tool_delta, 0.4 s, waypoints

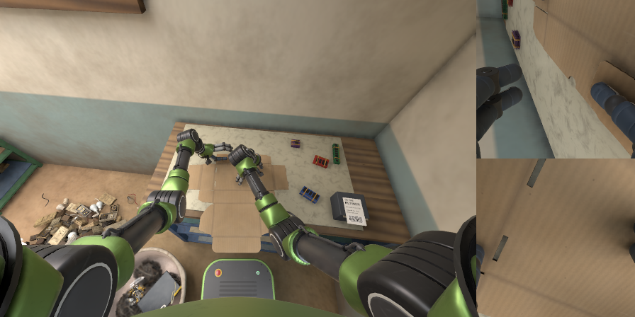R 64 834 464, -1 100 1, -82 0 -58, 126, tips 0 -75 145, 12 75 146, -12 75 146. L -55 791 561, 89 44 15, -43 90 -7, 61, tips 0 41 145, 12 -37 146, -12 -37 146. Base. Head 0 56. Camera 1719, 0 83 56, 100 0 0

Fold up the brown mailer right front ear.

R503500512501500500491t500501500i500493503m500494502 L499492492500500500503t500503501i500500500m500500500 B500500500 E501500
